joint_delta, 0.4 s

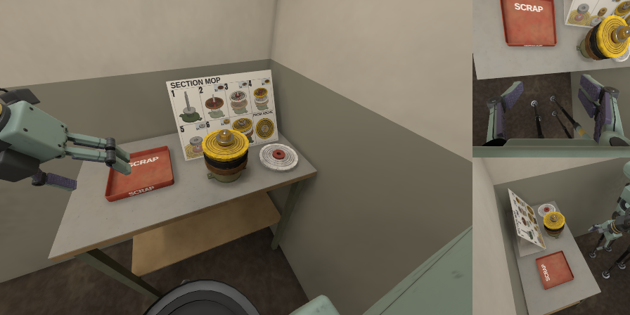R joints -88 97 42 119 53 103 -39, 540 98 1071, 25 -30 -92, -17 -95 26, 97. Torso joints 580. Camera 230 -37 1315, 66 -32 -68, -44 -90 0

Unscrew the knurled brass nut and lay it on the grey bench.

R634620576472484450554453 T501
